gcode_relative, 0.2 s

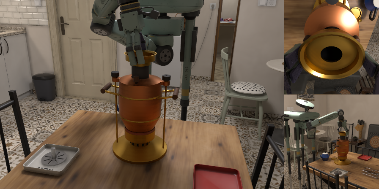R 733 24 342, -1 23 -97, -100 -2 0, 103. Base. Camera 1523 215 522, -91 -22 -35, -23 97 1

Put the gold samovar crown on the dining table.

G91 G1 X0.2 Y0.0 Z15.8 A0.0 B0.0 C0.0 S92.8
